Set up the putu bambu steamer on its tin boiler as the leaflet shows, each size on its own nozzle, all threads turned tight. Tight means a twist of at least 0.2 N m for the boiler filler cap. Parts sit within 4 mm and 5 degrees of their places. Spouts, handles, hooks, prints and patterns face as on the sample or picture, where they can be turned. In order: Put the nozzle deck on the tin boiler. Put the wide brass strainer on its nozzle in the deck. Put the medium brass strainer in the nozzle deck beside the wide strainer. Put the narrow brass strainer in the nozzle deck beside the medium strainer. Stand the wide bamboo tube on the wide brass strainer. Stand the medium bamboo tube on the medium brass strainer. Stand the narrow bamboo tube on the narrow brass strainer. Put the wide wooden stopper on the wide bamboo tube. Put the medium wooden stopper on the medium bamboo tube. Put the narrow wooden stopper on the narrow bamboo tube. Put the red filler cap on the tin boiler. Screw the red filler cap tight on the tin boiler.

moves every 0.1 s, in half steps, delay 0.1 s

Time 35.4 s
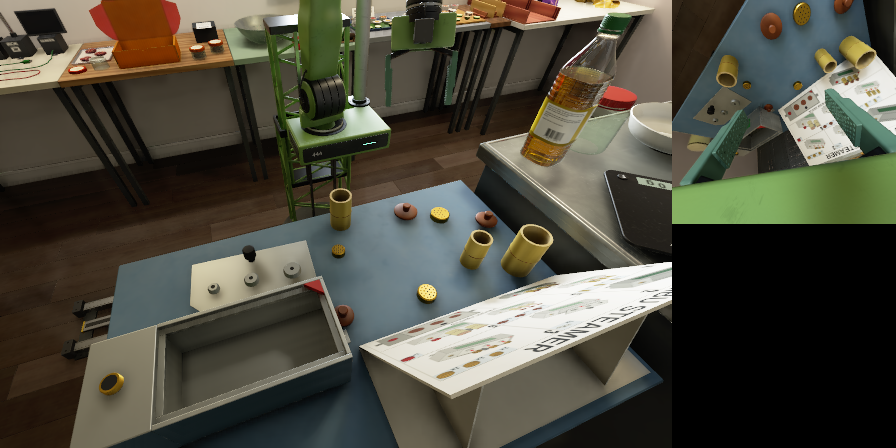C546 R539572399502591459598491485104e492447508

hold
B500498501
B500494503
B500489506
B500483509
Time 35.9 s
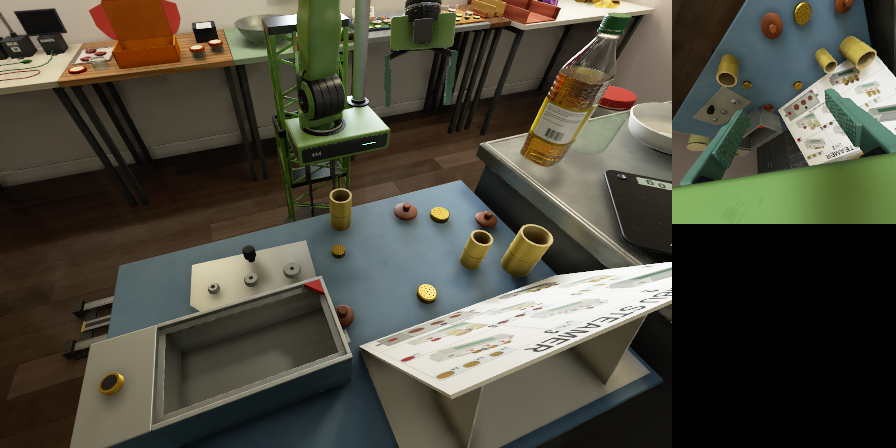C546 R539572399503591459599491486104e491447507

B500478511
B499472514
B499467517
B499462520
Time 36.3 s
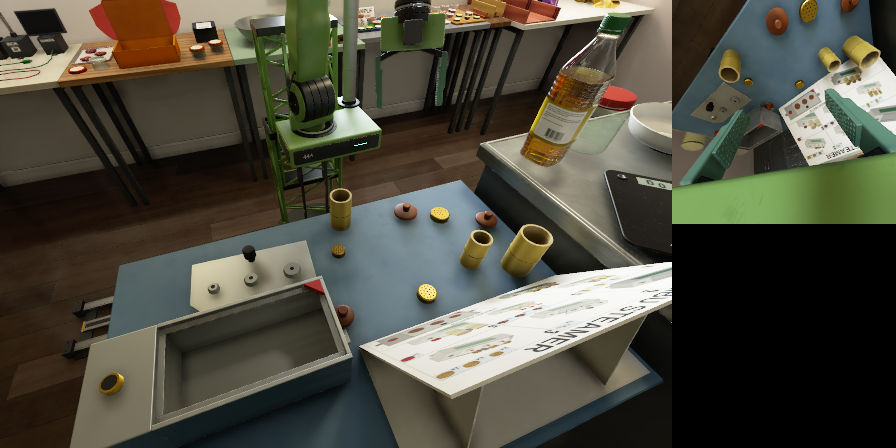C546 R534572398504591459599491489104e483447505

B498457522
B497452524
B495448526
B494445528
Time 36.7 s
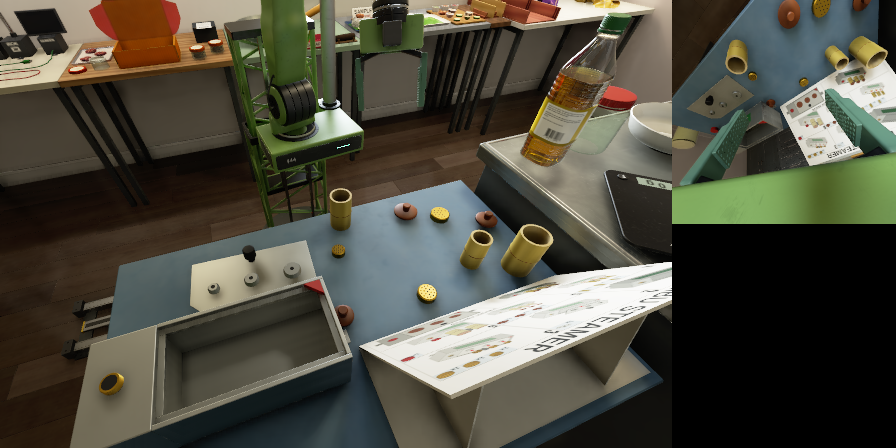C546 R524572396507591460600491496104e467447499

B493441530
B491438531
B488435532
B486433533
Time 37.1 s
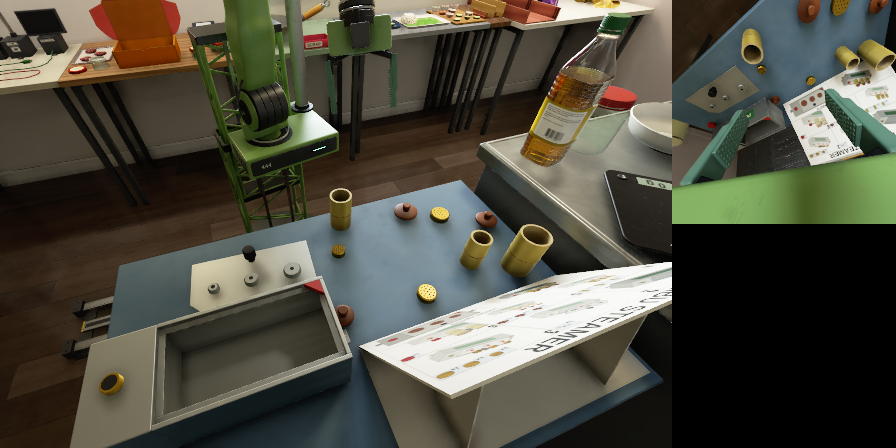C546 R510571395511591461599491506104e445447492

B485432535
B483431535
B481431535
B478431536
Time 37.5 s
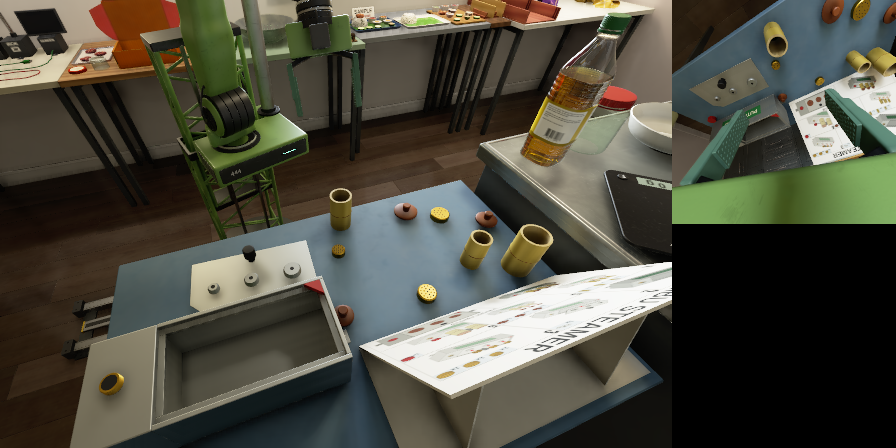C546 R495572394514591462598491515104e418447483

B476432536
B475433535
B474435534
B473437534
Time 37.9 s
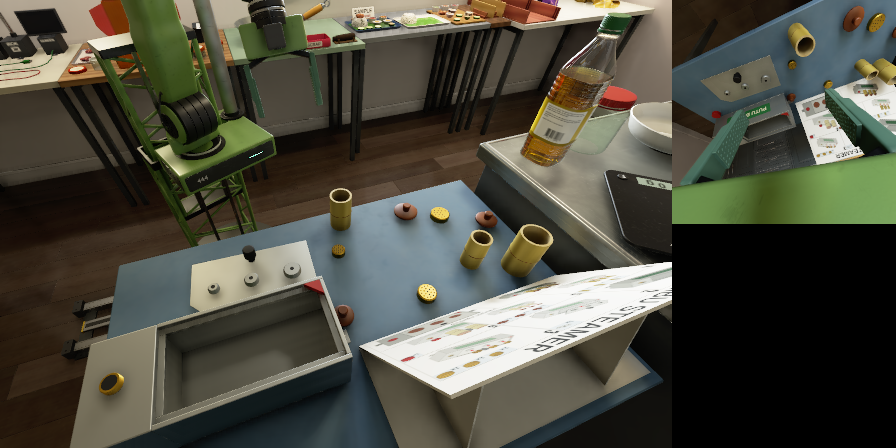C546 R474572395519591464596491527104e390447475

B472440533
B471443532
B472447530
B473451528
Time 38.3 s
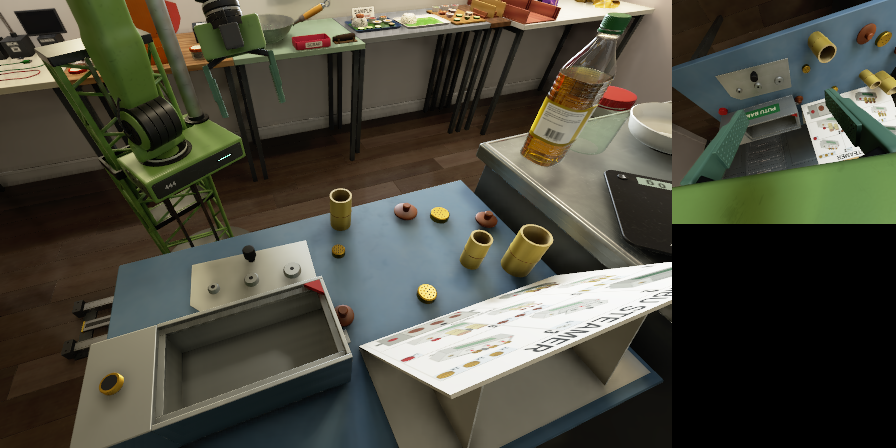C546 R456571396522591466593491536104e364447467

B473455527
B474459525
B476463522
B478468520
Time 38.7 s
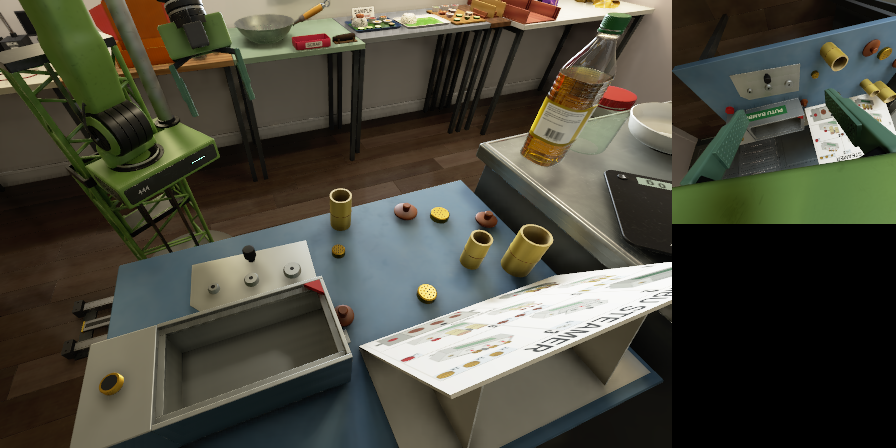C546 R441571398525591468589491544104e343447461

B480473518
B483477515
B487481512
B489485509
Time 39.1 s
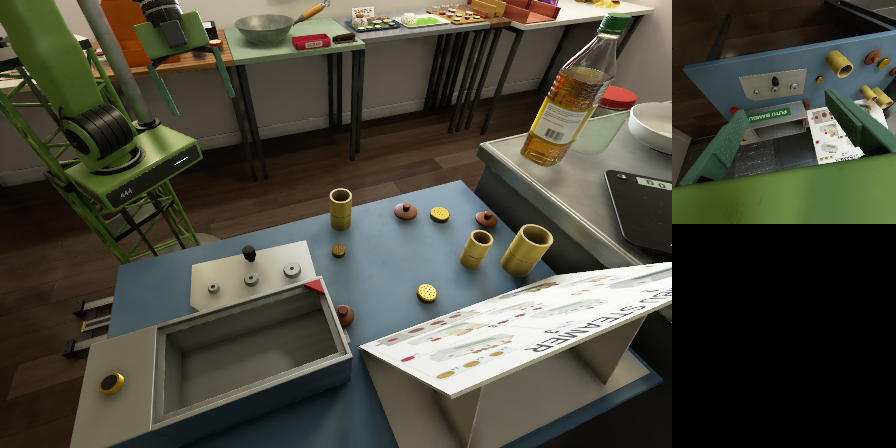C546 R431571400527591469587491548104e329447457

B492490507
B496494504
hold
hold
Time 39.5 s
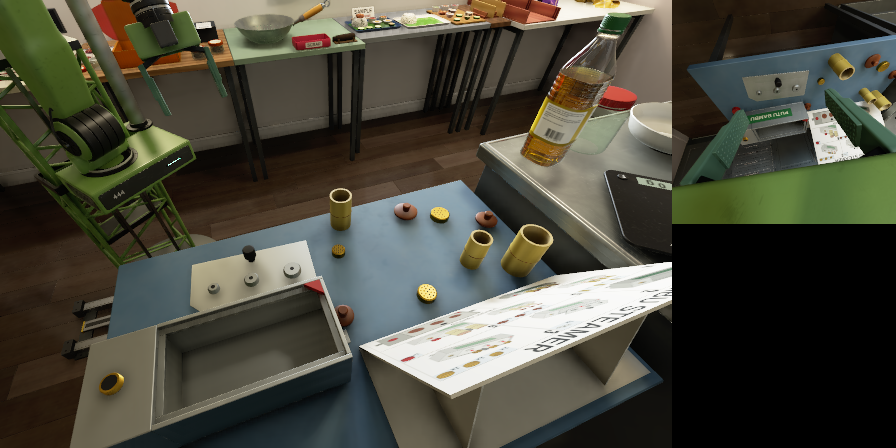C546 R428572400527591470586491550104e324447456

hold
hold
hold
R503514490504508500500
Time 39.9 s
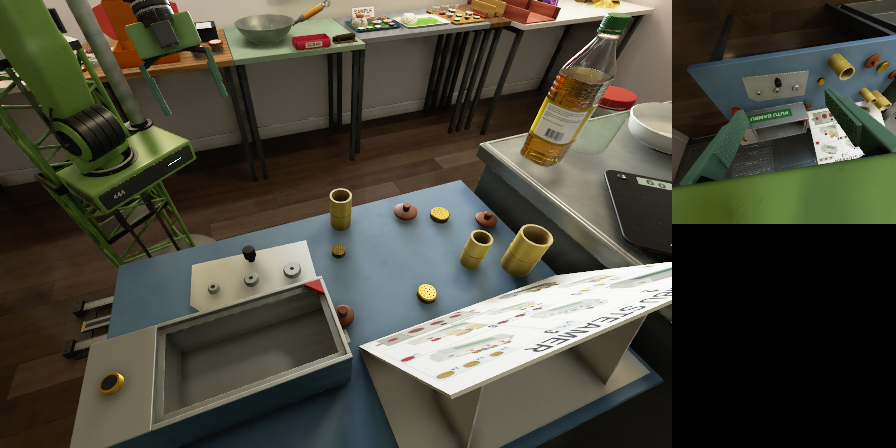C546 R428572401527591470586491550104e324447456

R508530477508516497484
R513540468510522497500
R511540469512528497469
R511540469514530497500
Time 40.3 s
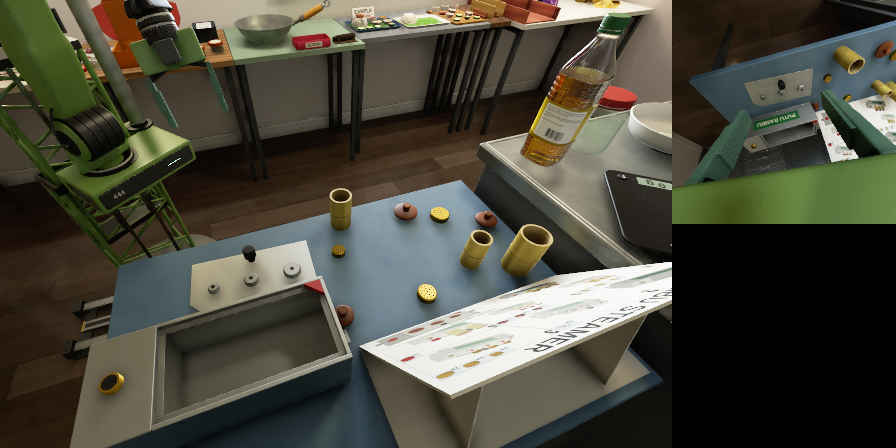C546 R430577396526592471591487540094e330447452

R511540471515530494476
R509536473515532494500
R509534473514532497476
R509534475514532497500
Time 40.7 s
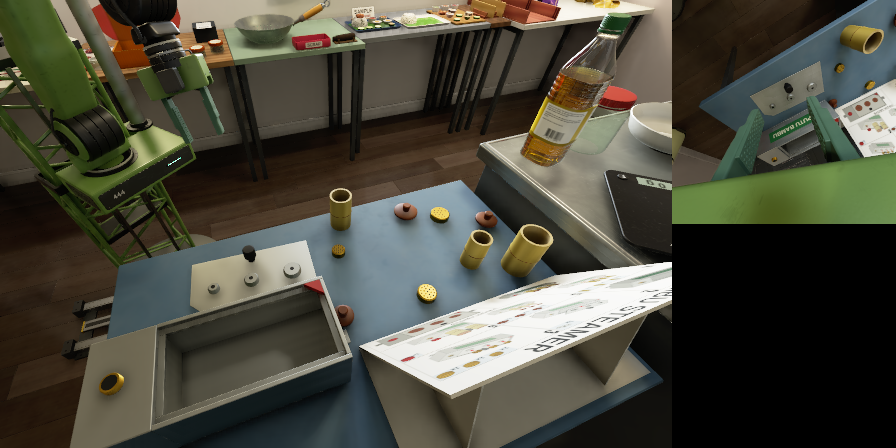C546 R432586389522595477597480512055e341449445

R510532477513532495500
R508530477513530495500
R508532477516530496500
R510532477516532496500
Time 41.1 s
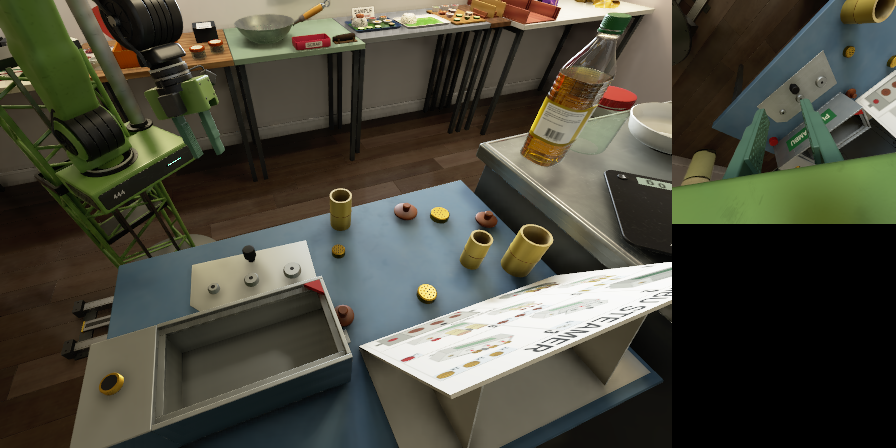C546 R434594384521596482596477486041e349452439

R510530477513532495500
R508528479513530495500
R508528479514530497500
R510530477516532496500
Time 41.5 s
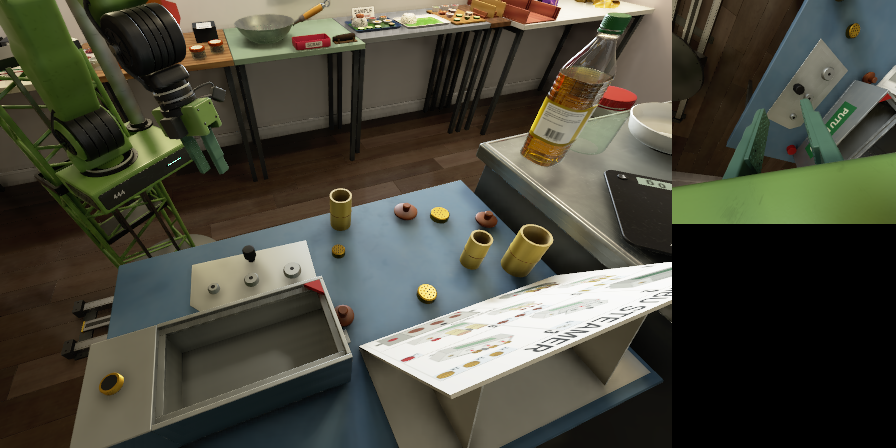C546 R436600379521597488589476461041e356454431

R512530479515532494500
R510530479513530495500
R510528479513530495500
R510530477514532497500
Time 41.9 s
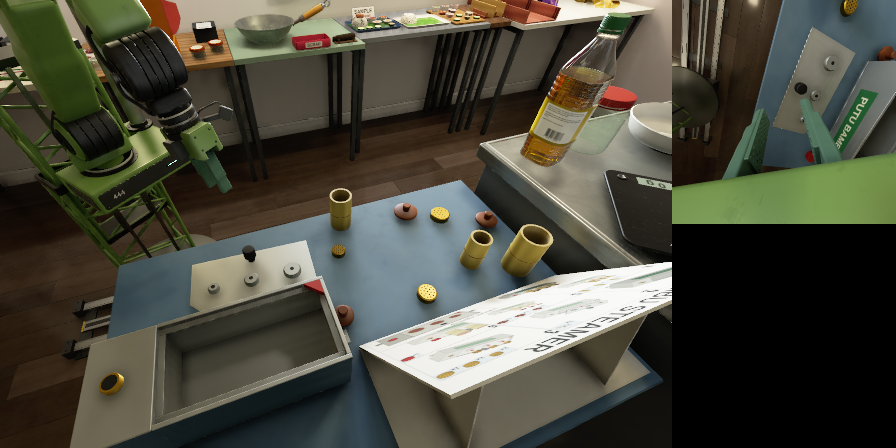C546 R438607374522597494576479438041e362458424

R509530475516532496500
R512532477515530494500
R512532477513530495500
R511534475514532497500
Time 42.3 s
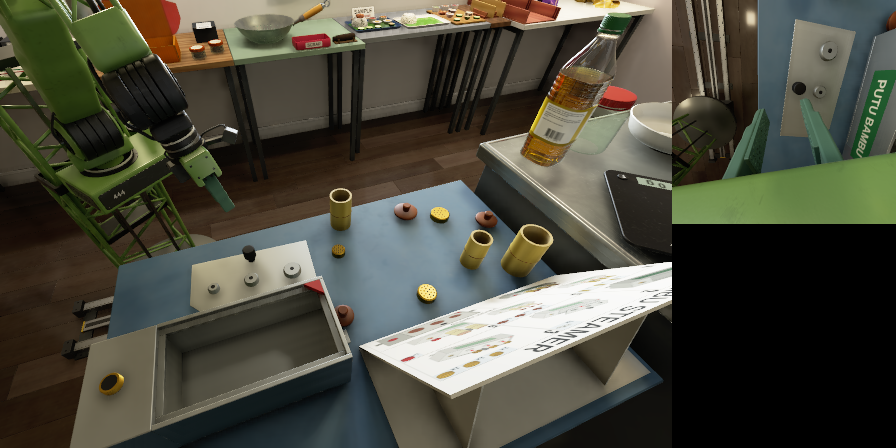C546 R440614369525597500558485420041e368462416

R513534474514532497500
R513536472513530495500
R513538472513528495500
R512536477512526497500
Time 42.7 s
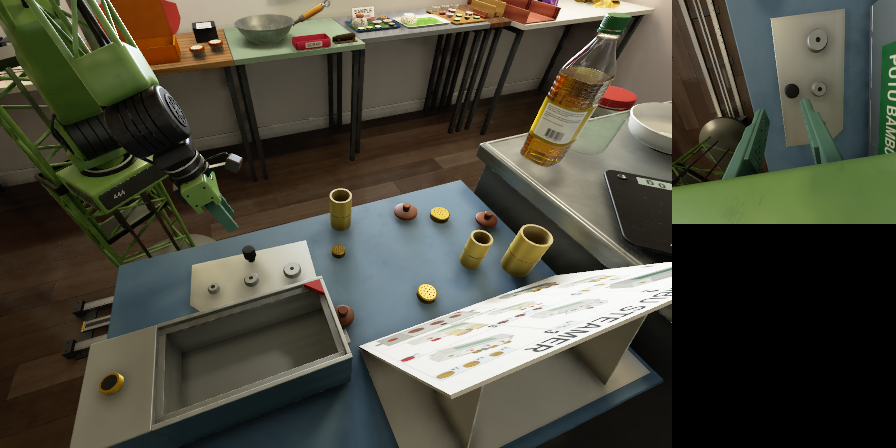C546 R443622363528596504537493407041e374467407

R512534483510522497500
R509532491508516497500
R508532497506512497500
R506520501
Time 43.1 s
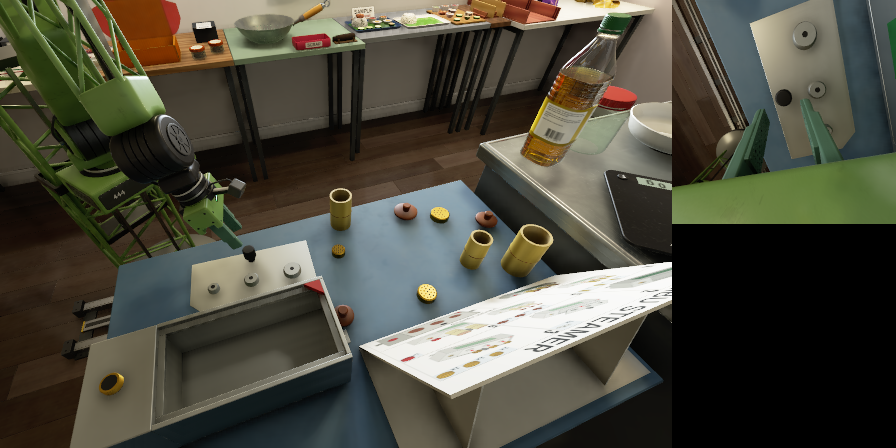C546 R446629360531595506522499403041e379472399

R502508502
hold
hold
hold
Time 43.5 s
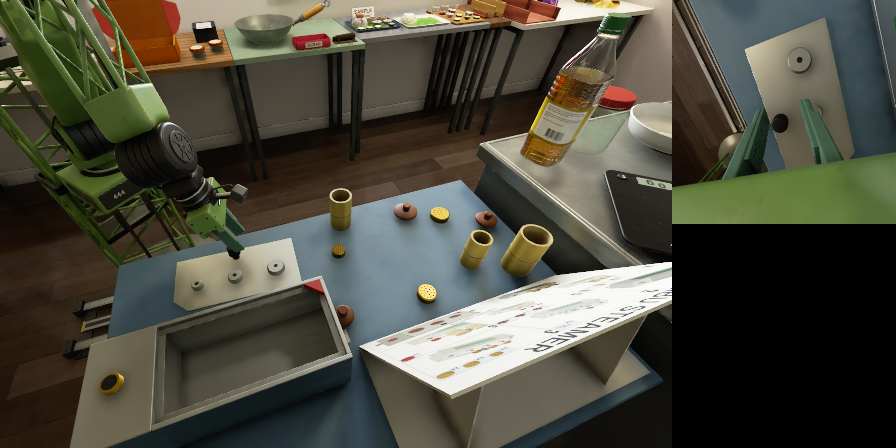C546 R446631360531595506521500402041e381473398

hold
R480492504500496500500
R460488506500492500500
R447488510500488500500
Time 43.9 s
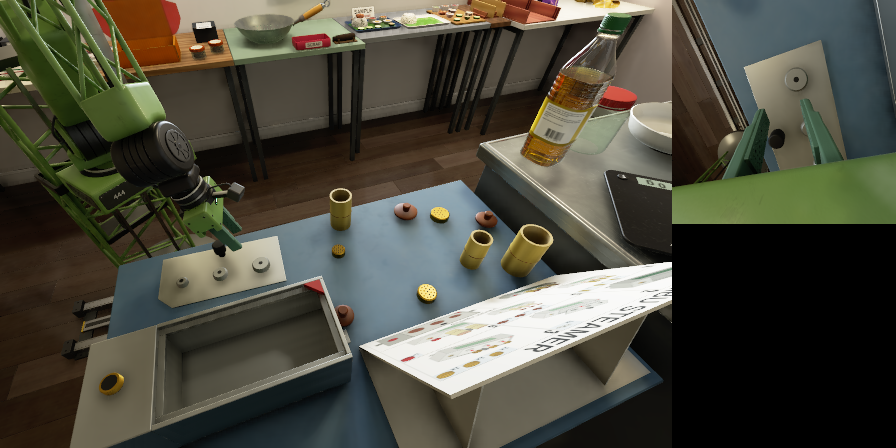C546 R443630361531595507523500403041e380473398

R443496510500484502500
R457504509500486502500
R477512507500492500500
R492514503
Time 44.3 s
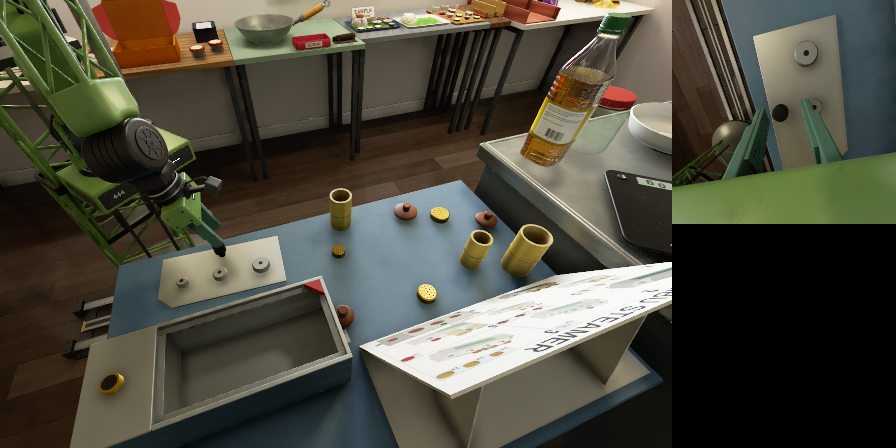C546 R433630363530595510533500405041e373470398

hold
hold
hold
R482500504
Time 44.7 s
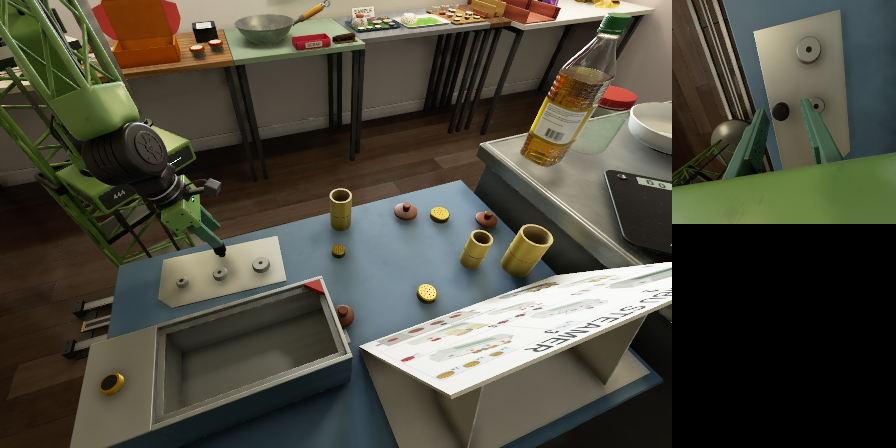C546 R432631363530595510533500406041e374470397

R467500508
R472500505
hold
hold
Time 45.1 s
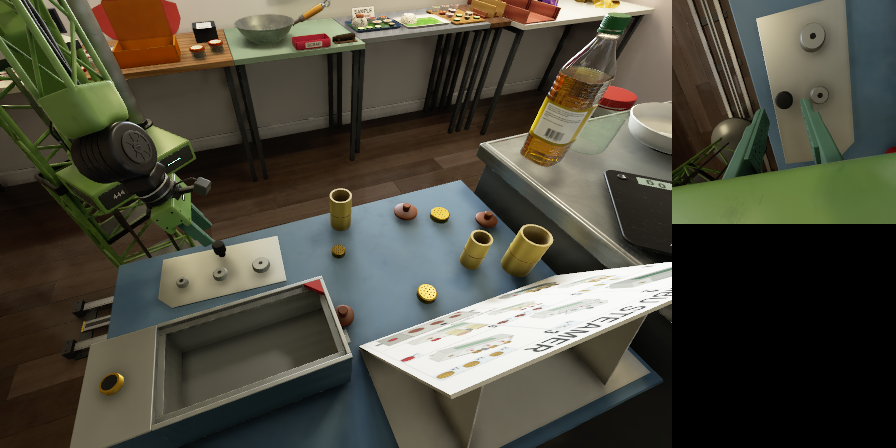C546 R428631364530595510533499406041e371469398

hold
R504520502
R508538503500498502500
R513546505
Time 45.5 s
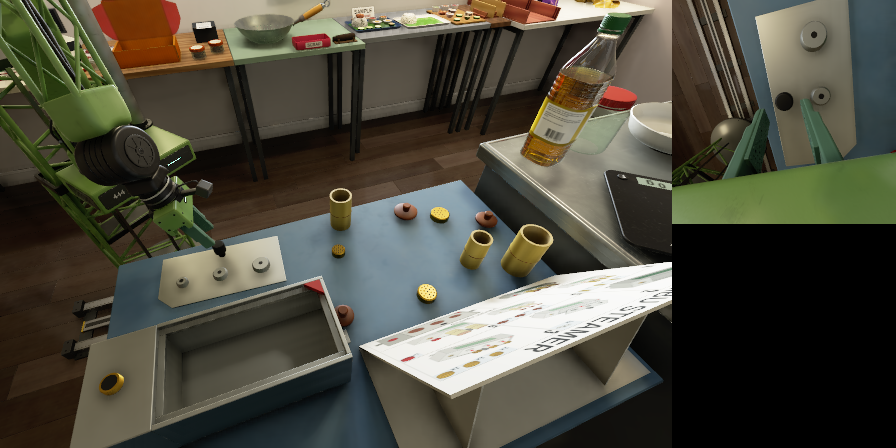C546 R428634364530595510533500406041e372470396

R511544507
R508540503
R508532501
R506522501
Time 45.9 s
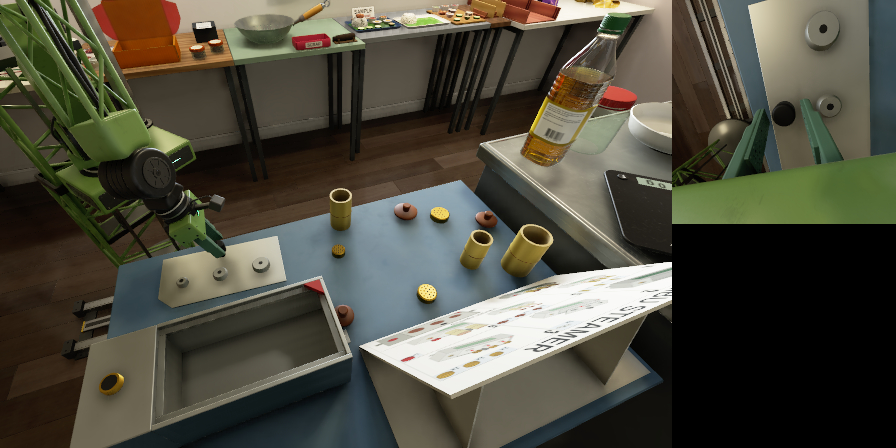C546 R430643365529595511534500406041e380476391

R504516502
hold
hold
hold
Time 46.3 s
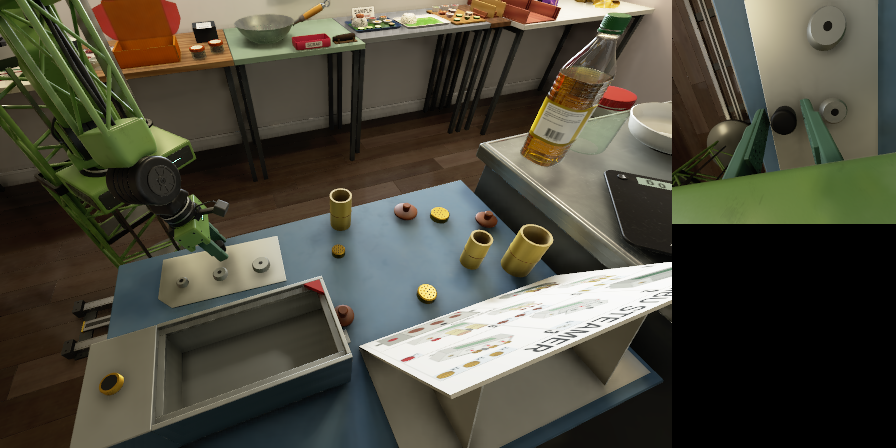C546 R431646365529595510534500406041e383478389

R500500500500500500460
R500502500
hold
hold
hold
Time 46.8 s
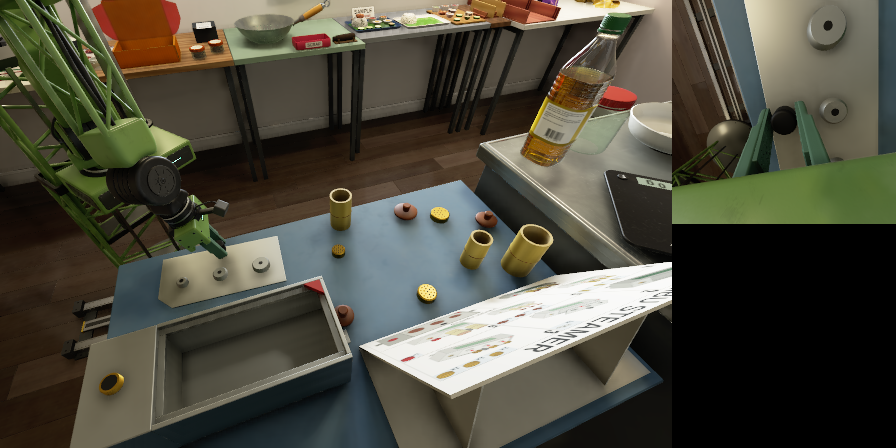C546 R431646365529595510534500406027e383478389

hold
hold
hold
R500476500500504500500
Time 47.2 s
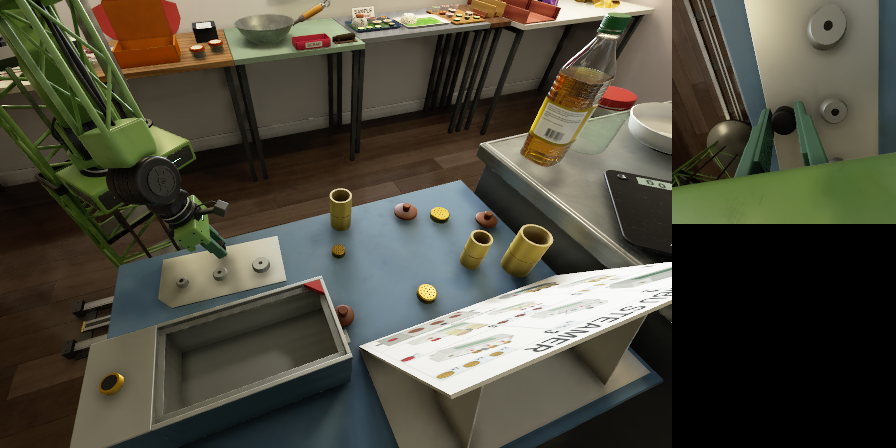C546 R431646365529595510534500406026e383479389

R500452500500510500500
R500436498500520500500
R502432496500532500500
R500434496500536500500
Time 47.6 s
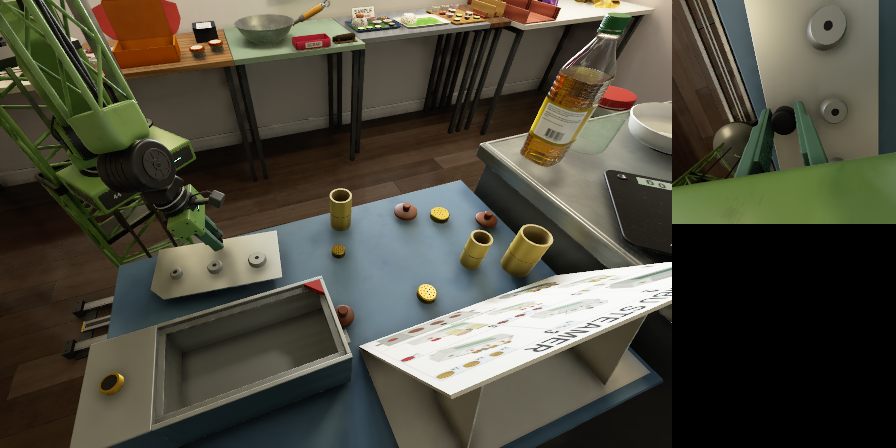C546 R431638365530595508526500403026e377473395

R500438496500536500500
R503446494500536500500
R503452494500534500500
R503458490500532500500
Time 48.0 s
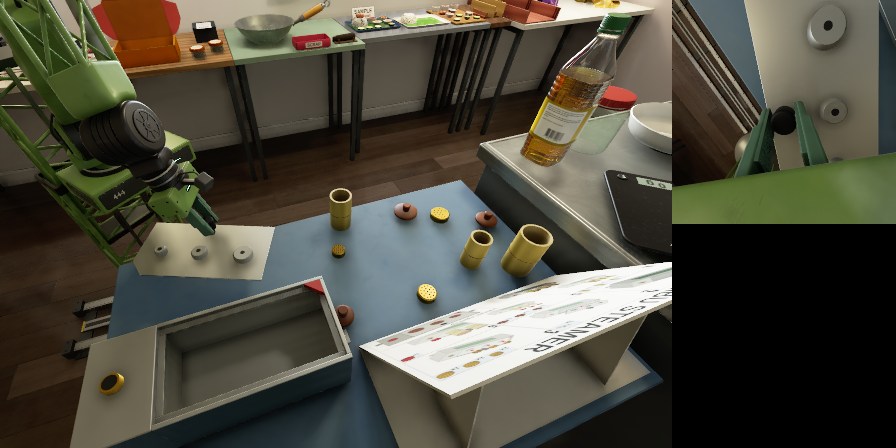C546 R431624364531595500498501400026e369465406

R502464486500530500500
R504468483500528500500
R506472481500526500500
R508476479498526500500
